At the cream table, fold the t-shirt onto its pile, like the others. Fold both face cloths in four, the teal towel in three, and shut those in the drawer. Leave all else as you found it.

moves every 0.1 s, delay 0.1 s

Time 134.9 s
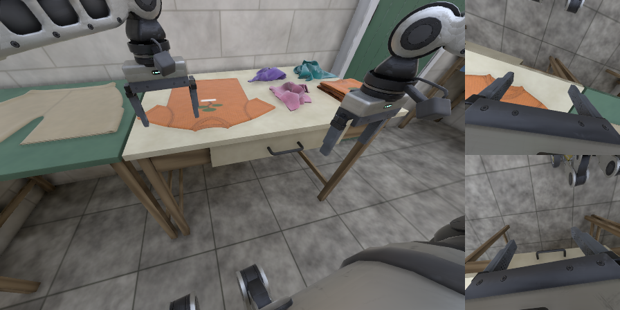C544 R567563320500600500406500465110e617500269 L462553334500600500406500465110e420509277 E480544

hold
R500499500 L500499500
R500495500e500495500 L500495500e500495500
R500490500e500490500 L500490500e500490500
R500486500e500485500 L500485500e500485500
R500482500e500482500 L500482500e500482500
R500478500e500479500 L500478500e500479500
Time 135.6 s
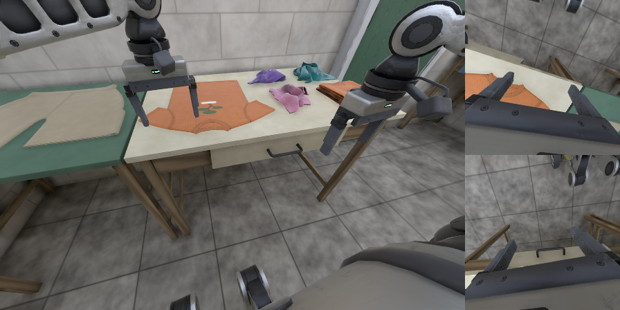C544 R567562320500600500406500465110e617499269 L462552334500600500406500465110e420507277 E480544

R500474500e500478499 L500474500e501477500
R500475500e500478499 L500475500e501477500
R500478500e500479500 L500478500e500479500
R500480500e500479500 L500480500e500479500
R500480500e500479500 L500480500e500479500
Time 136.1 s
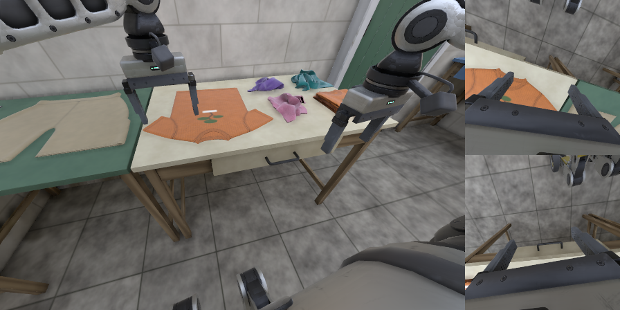C544 R567561320500600500406500465110e617499269 L462551334500600500406500465110e420507277 E480544

R500479500e500479500 L500479500e500479500
R500480500e500479500 L500480500e500480500
R500480500e500480500 L500480500e500480500
R500480500e500480500 L500480500e500480500
R500480500e500480500 L500480500e500480500
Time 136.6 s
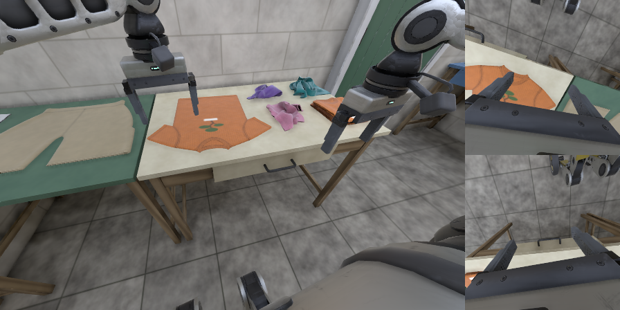C544 R567561320500600500406500465110e617499268 L462551334500600500406500465110e420507277 E480544

R500480500e500480500 L500480500e500480500
R500480500e500480500 L500480500e500480500
R500481500e500480500 L500481500e500480500
R500480500e500480500 L500480500e500480500
R500479500e500480500 L500479500e500480500
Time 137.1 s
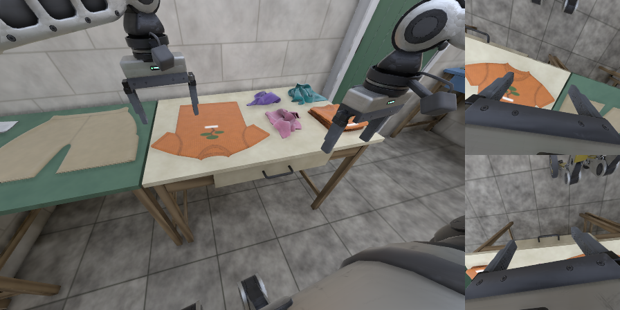C544 R567561320500600500406500465110e617498268 L462551334500600500406500465110e420507277 E480544

R500481500e500480500 L500481500e500480500
R500482500e500480500 L500482500e500481500
R500480500e500480500 L500480500e500481500
R500479500e500480500 L500479500e500480500
R500480500e500480500 L500480500e500480500
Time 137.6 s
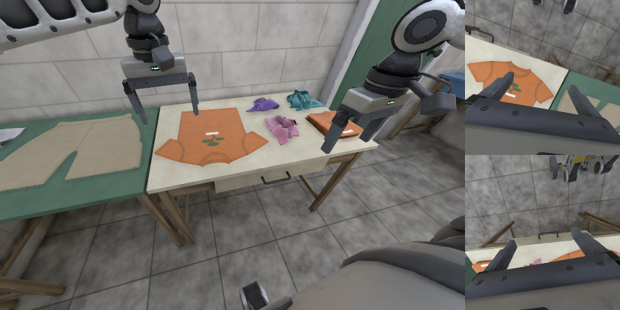C544 R567561320500600500406500465110e617498268 L462551334500600500406500465110e420507277 E480544

R500481500e500481500 L500482500e500480500
R500482500e500481500 L500482500e499481500
R500483500e500481501 L500483500e499482500
R500486500e501482501 L500486500e498483500
R500491500e501487501 L500491500e499488500
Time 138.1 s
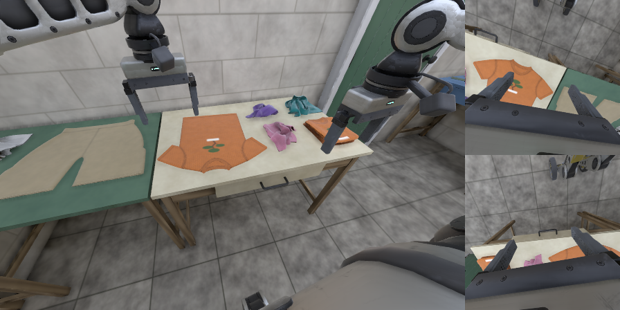C544 R567562320500600500406500465110e617499269 L462552334500600500406500465110e420507277 E480544

R500496500 L500495500
hold
hold
hold
hold
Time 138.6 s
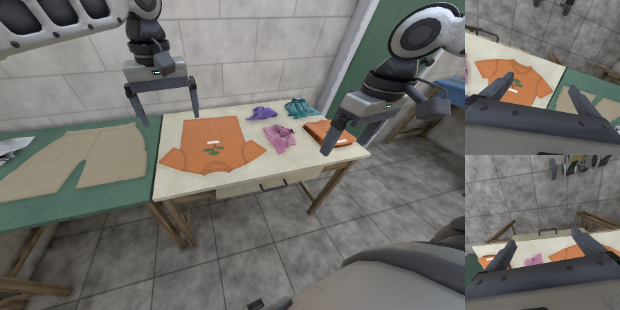C544 R567563320500600500406500465110e617500269 L462553334500600500406500465110e420509277 E480544

R500499500
B500500495
B500500484
B500500469
B500500455
R501500499 L502500500 B500500443
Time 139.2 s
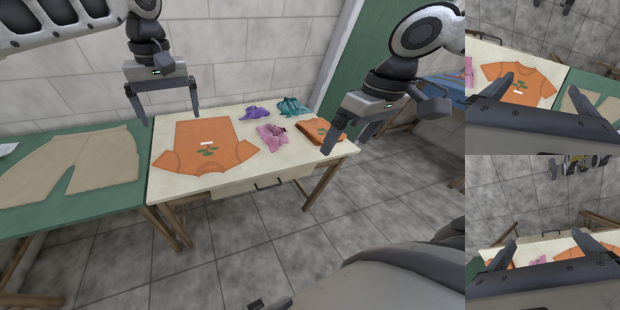C544 R567562320500600500406500465110e618500269 L462553334500600500406500465110e420509277 E480544

R501500499 B500500435
B500500430
B500500427
B500500428
B500500433
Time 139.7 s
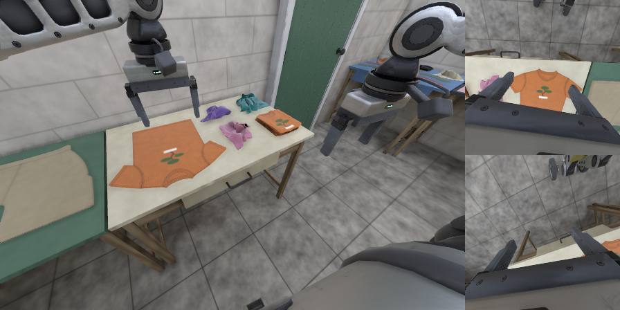C544 R567563320500600500406500465110e617500268 L463553334500600500406500465110e420509277 E480544

B500500440
B500500450
B500500463
B500500477
R499500501 L498500500 B501500491
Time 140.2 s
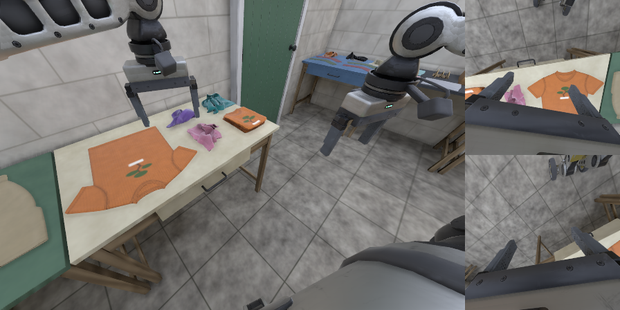C544 R567563320500600500406500465110e617500268 L463553334500600500406500465110e420509277 E480544

B510500499
B524500501
B539500501
R499501503 B550500500
B556500500
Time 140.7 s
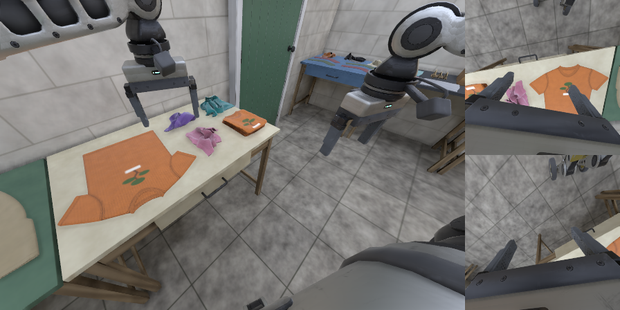C544 R567562320500600500406500465110e617500269 L462553334500600500406500465110e419509277 E480544

B555500500
B548500500
B537500500
B522500500
B507500502
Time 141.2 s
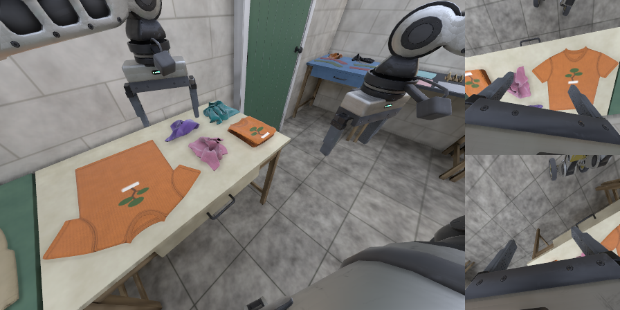C545 R567563320500600500406500465110e618500268 L462553334500600499406500465110e420509276 E480544

B499500512
B497500528
R499500501 L498500500 B499500544
R498500502 B500500556
B501500565
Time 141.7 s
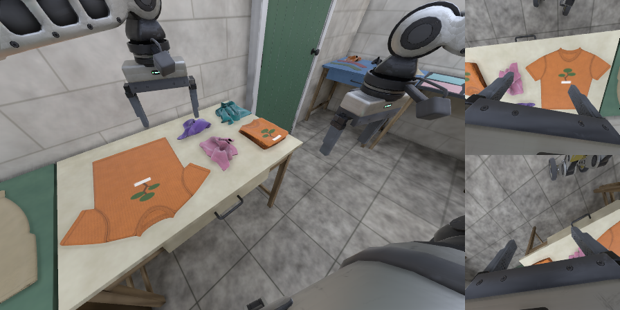C544 R567562320500600500406500465110e617500269 L462553334500600500406500465110e419509277 E480544

B501500570
R499500500 B501500570
L499500500 B500500565
B500500557
B500500545
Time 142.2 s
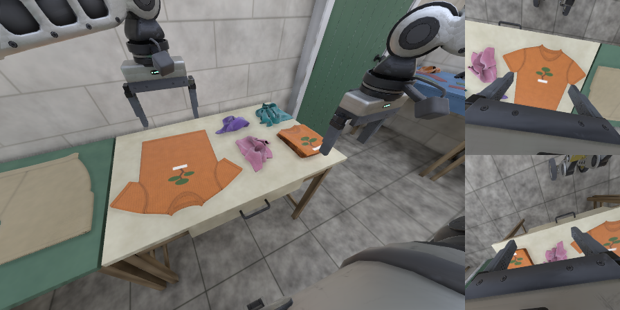C544 R567562320500600500406500465110e617500269 L462553334500600500406500465110e419509277 E480544

R501500500 L502500500 B500500531
R501500500 B500500514
R502500499
L501499500
hold
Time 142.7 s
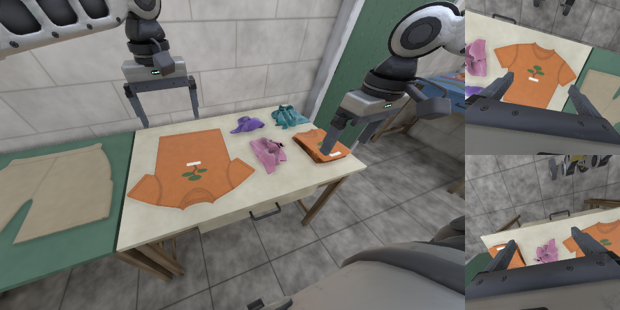C544 R567562320500600500406500465110e617500269 L462553334500600500406500465110e419509277 E480544

hold
hold
E506502
E526510
E553520
E573528
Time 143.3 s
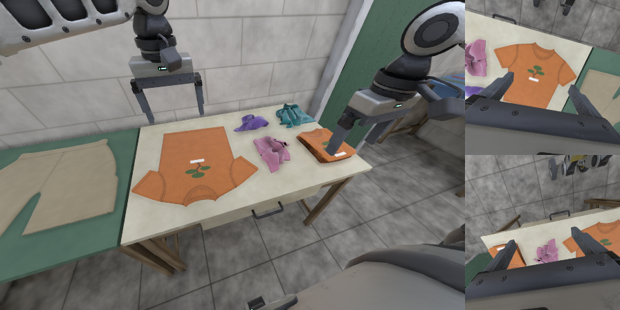C546 R575562314500600500404500473110e620499259 L472552337500600500404500473110e424508284 E485546

E573527
E551519
hold
hold
hold
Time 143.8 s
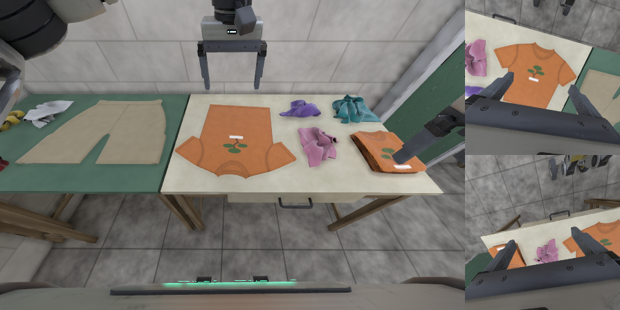C552 R594560294500600500400500499110e624497228 L501550343500600500400500499110e441506304 E500552

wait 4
R500501501
R501502502501499501500
R502505504501498503500e505512500
R503508507501497505500e508519501
R504511510502496506500e509523503
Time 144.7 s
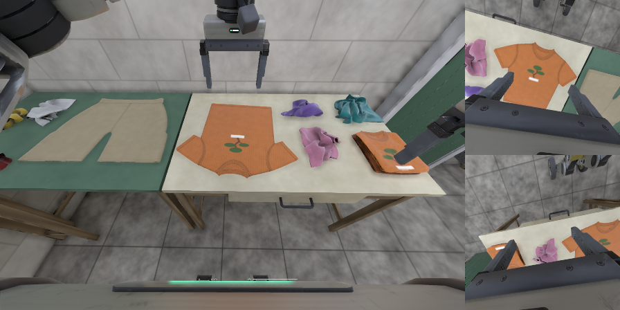C552 R595561295497600501400497497110e626502228 L501550343500600500400500499110e441506304 E500552

R503514512503495507500e509527504
R501518515503493507500e509531509
R498522517503491508500e508537514
R494525520503489508500e507540517
R490528523503486508500e505540522
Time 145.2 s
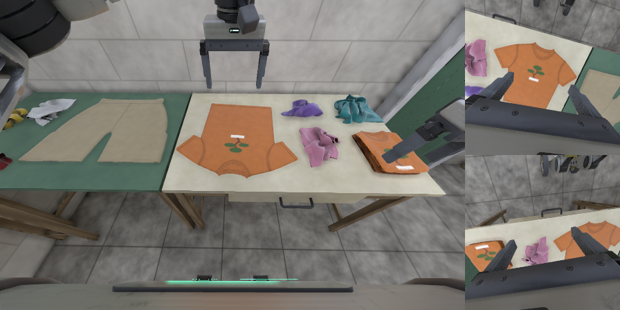C552 R595571302482598504403483484110e630520234 L501550343500600500400500499110e441506304 E500552

R484530525503484507500e501540528
R478530527503482506500e497539533
R472529528503479504500e492536539
R466527530503477502500e488530543
R462525529503476501500e483526546
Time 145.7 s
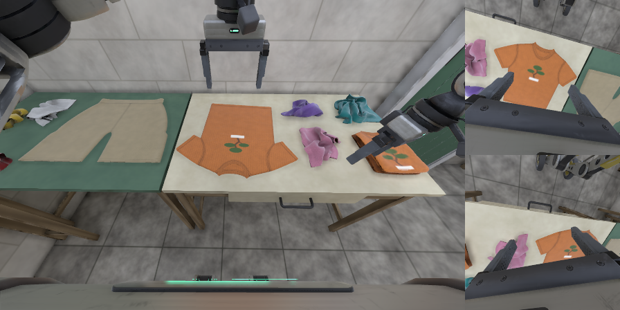C552 R584587317471596500417474451110e627540253 L501550343500600500400500499110e441506304 E500552

R460522529504475499500e479519547
R460519527505474497500e477513545
R460514526505474495500e474507544
R462510524505475493500e472502542
R466507522505476492500e472498538
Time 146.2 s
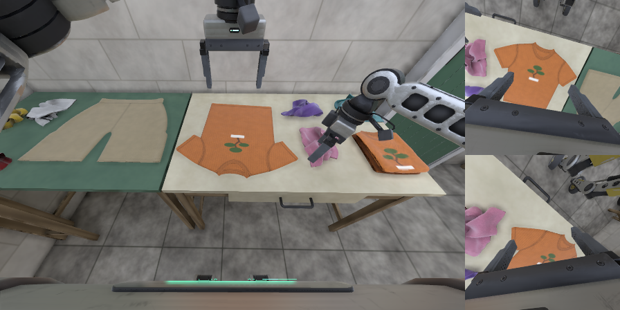C552 R562597331477597494448482416110e614546277 L501550343500600500400500499110e441506304 E500552

R470505519505478492500e474495532
R474502517505481492500e475493528
R479500515505483492500e477490524
R483499513504486492500e481491518
R487498510504489494500e484494514
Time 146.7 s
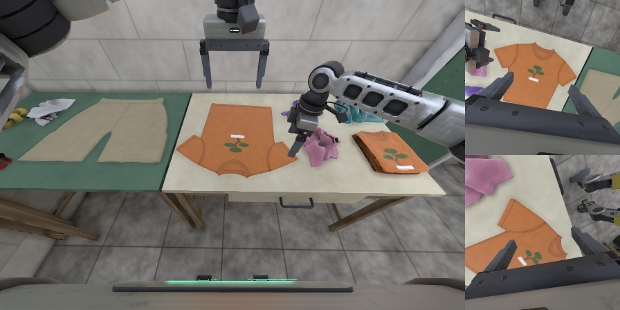C552 R548599341494600497482496402110e601542292 L501550343500600500400500499110e441506304 E500552

R491498507503493496500e490497508
R496499504501496498500e494497505
hold
hold
hold
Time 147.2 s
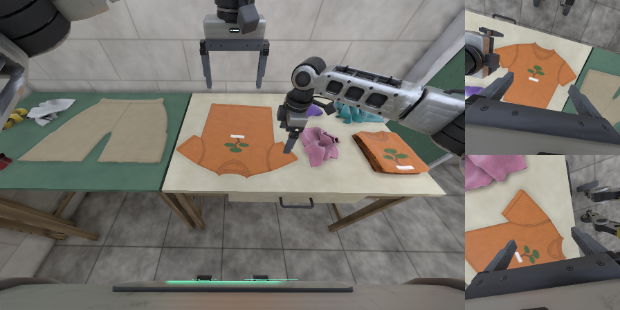C552 R545598343500600500491500400110e597541294 L501550343500600500400500499110e441506304 E500552

hold
R499503500 L497506501500504500500
R499506500500500500492 L494514501500508500492
R499510500 L490522502500512500500
R499512500500500500495 L487528503500515500492
R499513500 L486530503500517500500
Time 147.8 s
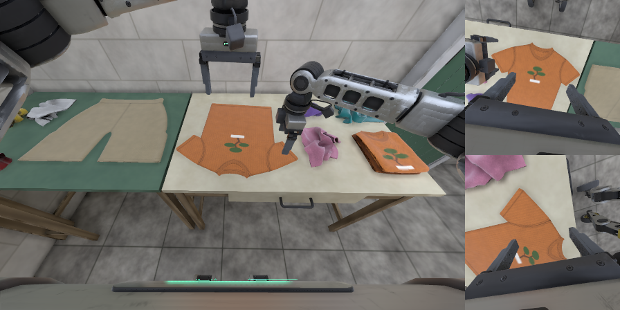C552 R544602343500600500491500400097e597543294 L497558343500600500401500516097e436511305 E500552

R500513500500500500495 L486530503500517500495
R500513500 L486530503500517500500
R499512501501500500495 L486530503500517500495e487514500
R499512501 L486530503500517500500e489512500
R499513500500500500495 L486529504500517500495
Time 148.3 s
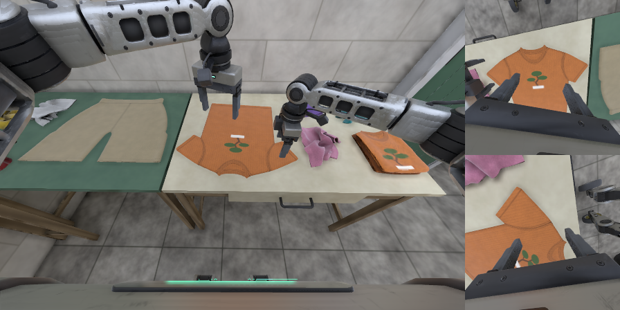C552 R544609344500600500491500400087e596546294 L489575345500600500412500547087e429519305 E500552

R499513500 L486530504500517500500
R499513500500500500495 L486530503500517500495
R499513500 L486530503500517500500
R499513500500500500495 L487529503500517500495
R500513501 L486530503500516500500
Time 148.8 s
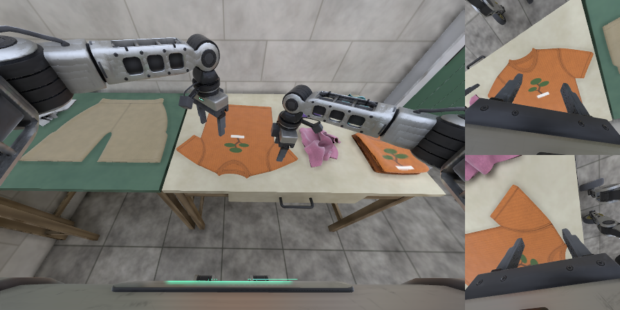C552 R543616344500600500491500400072e594549294 L482591347500600500431500572072e424528304 E500552

R500513501500500500495 L486530503500516500495
R499513500 L486530503501517500500e494511498
R499512500500500500495 L486529504501517500495
R499512500 L486529504500517500500
R499513500500500500495 L486530503500517500494
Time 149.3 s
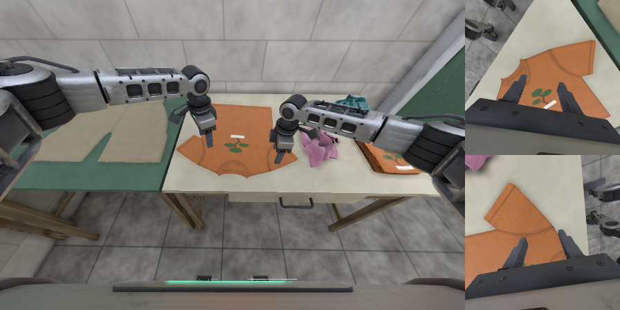C552 R543623344500600500491500400062e593552294 L474607349500600500457500590062e421536303 E500552

R499513500 L486530503500517500500
R499513501501500500495 L486529503500517500495
R499513500 L486529503500517500500
R499513500500500500495 L486530503500517500495
R499512501 L486530504501517500500
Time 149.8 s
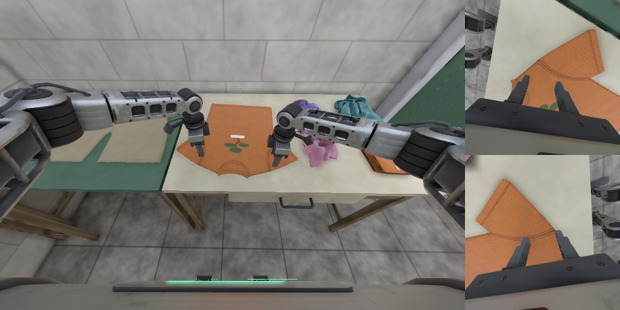C552 R542630344500600500491500400047e591556294 L467624350500600499487501599046e420544301 E500552

R499512500500500500497 L487529504501516500500e502511498
R500510500 L490523503500513500500
R500507500 L493516502500510500500
R500504500 L496508501
L498503500500502500497
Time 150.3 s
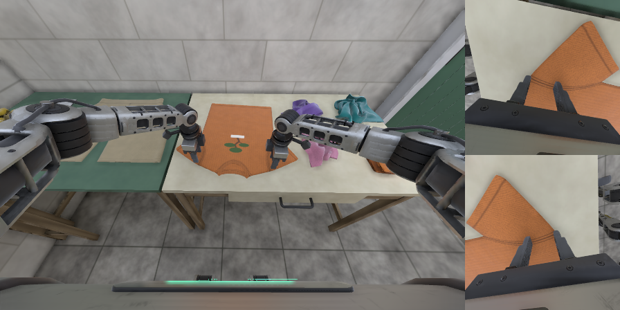C552 R542635344500600500491500400044e589558293 L462634351500600500509500600046e421549300 E500552

hold
hold
hold
hold
R499507501 L500507500
R499513501 L500513500
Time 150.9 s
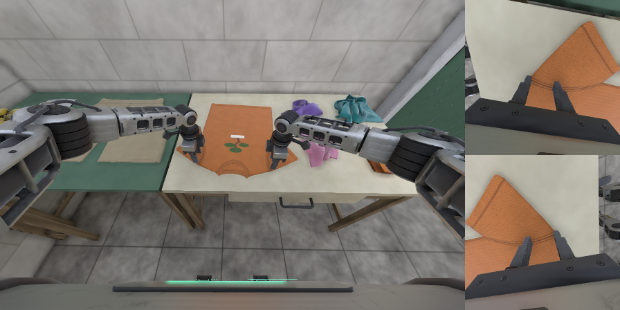C552 R542636344500600500491500400044e589558294 L462636352500600500509500600043e421550300 E500552

R500511500 L501511500
hold
R500500500
hold
hold
R500502500 L500501500
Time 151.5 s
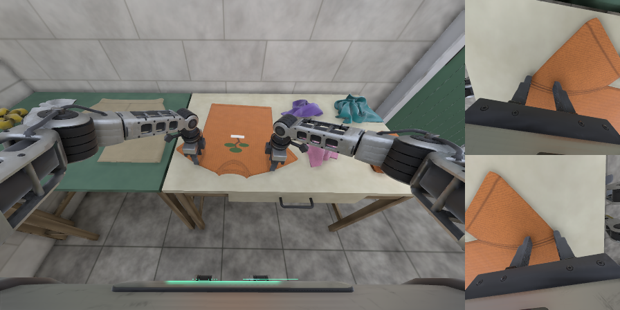C552 R542638344500600500491500400044e588560293 L462638351500600500509500600043e423551300 E500552

R500503500 L500503500
R500504500 L500504500
R500504500 L500503500
R500504500 L500503500
R500505500 L500503500
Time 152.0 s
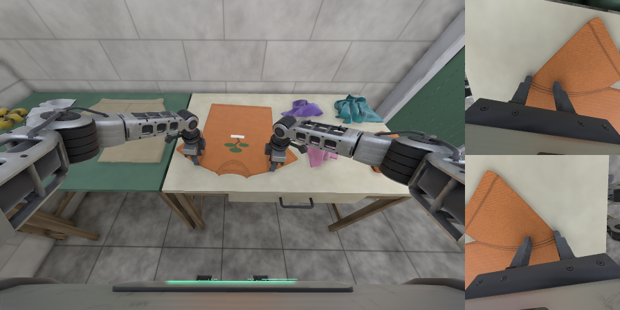C552 R542640344500600501491501400044e587560293 L462640352500600500509500600043e423552300 E500552

L500503500
hold
R500504499
R500503499 L500504500
hold
L500503499
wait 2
